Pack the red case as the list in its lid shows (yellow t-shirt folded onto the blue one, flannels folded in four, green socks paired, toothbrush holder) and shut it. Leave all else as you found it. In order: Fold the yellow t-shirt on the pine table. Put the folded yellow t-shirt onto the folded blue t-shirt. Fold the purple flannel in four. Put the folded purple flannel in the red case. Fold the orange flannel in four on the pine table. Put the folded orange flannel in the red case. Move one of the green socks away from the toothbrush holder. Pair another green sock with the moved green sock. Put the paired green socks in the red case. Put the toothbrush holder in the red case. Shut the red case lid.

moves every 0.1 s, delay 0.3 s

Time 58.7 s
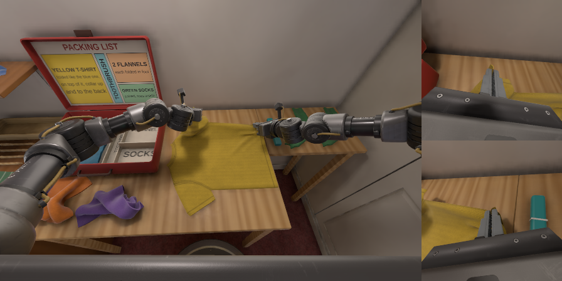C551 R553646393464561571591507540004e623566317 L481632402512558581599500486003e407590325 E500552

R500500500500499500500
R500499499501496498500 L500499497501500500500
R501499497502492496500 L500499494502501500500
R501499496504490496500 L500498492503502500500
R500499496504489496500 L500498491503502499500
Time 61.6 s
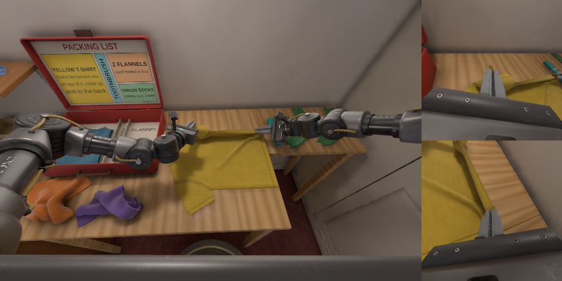C551 R554645382435563542512453588004e630562312 L482631380529538588595500468003e396583323 E500552

R500502495507489493500 L500506491
R500502495507489493500 L500506492502501500500
R501502495507490494500 L501506492
R501503495506490494500 L501506492501501499500
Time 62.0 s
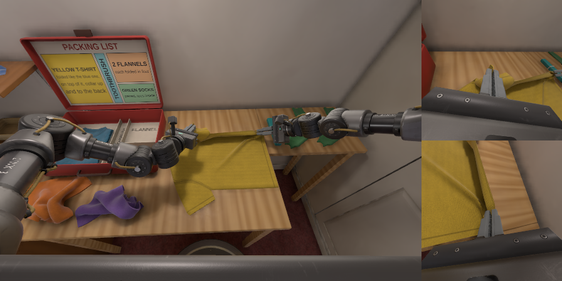C551 R554646380435565539495445583004e629560313 L482633376531536588594500466003e397586322 E500552

R501503494506490494500 L500507491501501499500e499515492
R500503494507489494500 L500507492502501500500e498518490
R500503494507489493500 L499507492502501500500e499517491
R501503495507490493500 L500508492502501499500
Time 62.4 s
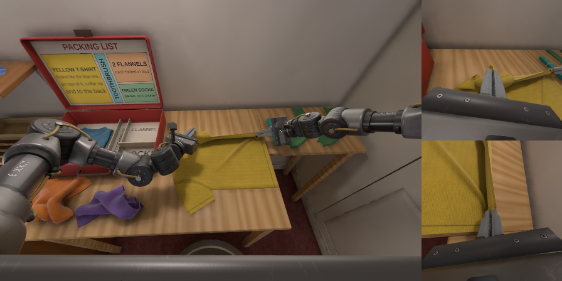C551 R554647378435567535477438575004e628559314 L482635373533535588594500465003e398590321 E500552

R501503495507490494500 L500508492502501499500
R501504494506490494500e493492507 L500509491502502500500
R500504494506490494500e486482513 L500508491
R499502496505491494500e482479514 L500509492501501499500
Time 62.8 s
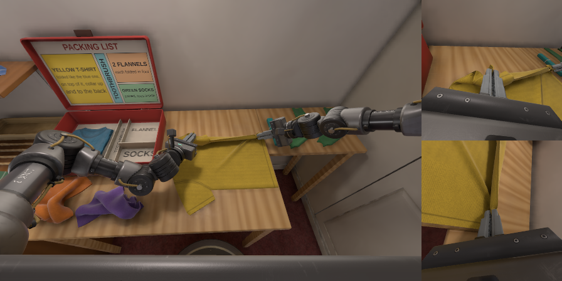C551 R555648376436569533461434564004e627557315 L482639369534533588593500464003e398597317 E500552

R500501498503495496500e487487510 L500506495501501499500
L500504497
R501500500501500500500
hold
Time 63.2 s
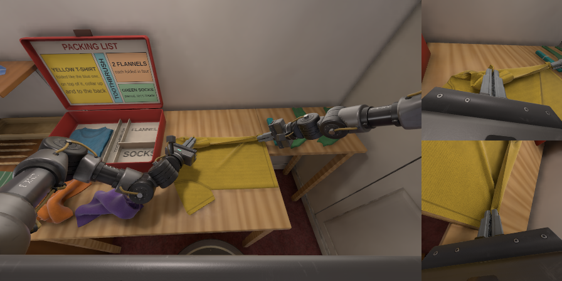C551 R555650374437572530448433552004e622551319 L482643366536531588592500462003e399601315 E500552

hold
hold
hold
hold
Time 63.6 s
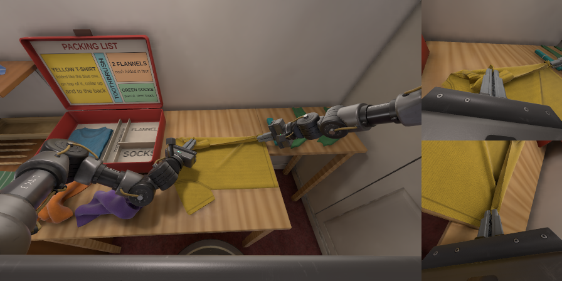C551 R555649374437572530447432552004e622550319 L482642366536530588592500462003e398600315 E500552

R500502497499500499500 L500502496
R500503495 L499505492499500501500e499509492
R500503494499500498500 L499506490e498512489
R501503494499500498500 L499506491499500500500e498512489
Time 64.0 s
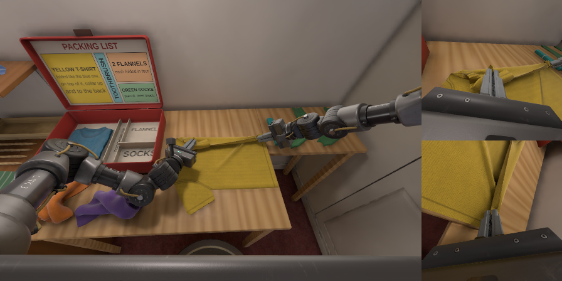C551 R555650373438572530447433552004e622550319 L482643365537530588592500462003e398601315 E500552

R501503494499500498500 L499505492499499500500
R501503495499500498500 L499505493
R501502497 L500504494499500500500
R501502497499500498500 L500504494499500500500
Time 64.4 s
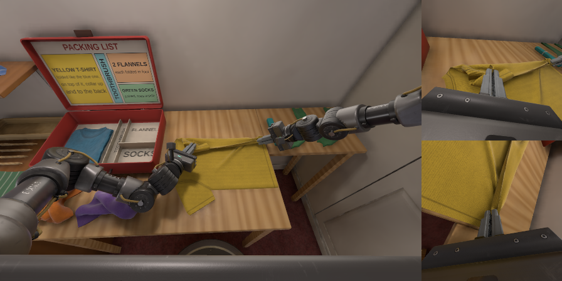C551 R555652371440574529446435553004e622550320 L482646362536532588593500462003e398606311 E500552

R501502497 L499503495499500501500
R501501497499500498510 L499502496499500501511e498505494
R501501498499500499507 L500502498e498505494
R501501499500500500517 L500502498499500500525
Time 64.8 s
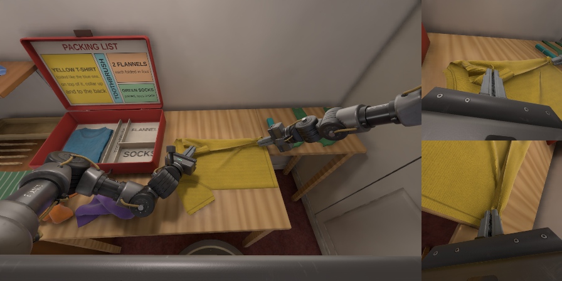C551 R555652370441576528444437554004e621549320 L482647359535533587593500462003e398608310 E500552

hold
L500500499
R500499499 L500500499
R501499499 L500500498
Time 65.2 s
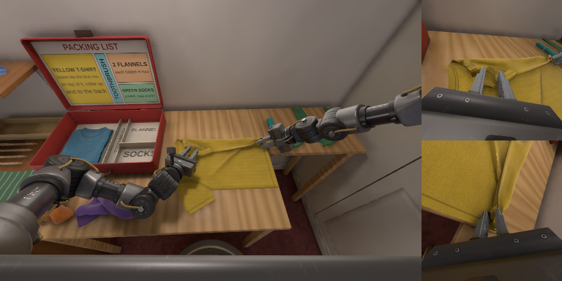C551 R556653369442576528444437554021e621550320 L482648358535535587593500462028e398609308 E500552

R502498499500501499500 L500499497
R503498499499501499500e504499497 L500498497
R505497497498502499503e508500494 L499497497499501501500
R507496495496504498504e509498493 L498496496498502501500
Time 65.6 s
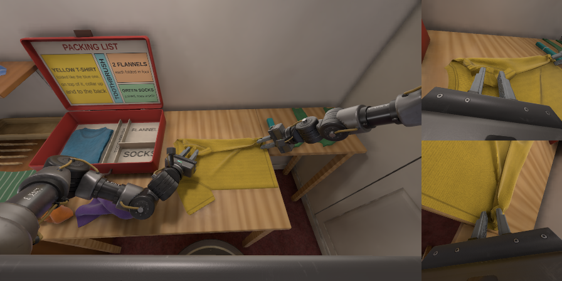C551 R556653369442577528444438555021e622549319 L482648358535535587593500462028e398610308 E500552

R508492494494506497500e511495491 L497494495497502501500
R509488493493507496503e512493490 L496491494497502501500
R510485492493506496500e511491490 L495488493496502502500
R512483490493506497500e513490488 L494486492496502502500
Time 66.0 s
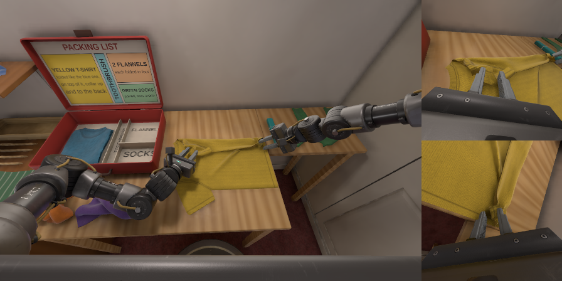C551 R559651367446580527445442561025e625548317 L481646356536537585592500461028e395607308 E500552

R513481488493506497500e513491487 L493484491497503501500
R513480489494506497500e514491486 L492483492497503501500
R509487492496504497500e507495492 L495490494
R504495497498501499503
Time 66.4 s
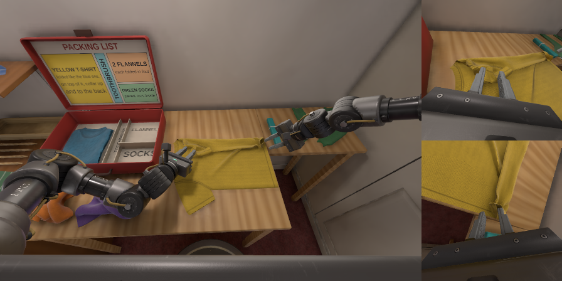C551 R564644363452585524449451571028e631545311 L479641353538542582591500458028e390602309 E500552

hold
R500501501500500500500
hold
hold
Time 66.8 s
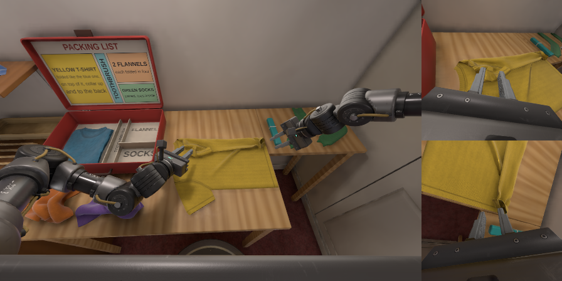C551 R566640361455586522450455574031e633543309 L478638352539544581590500456028e388599310 E500552

hold
hold
R494500503498503499497e494502506 L502499507497499501503
R488499505496505497500e489504511 L504498513494498501500
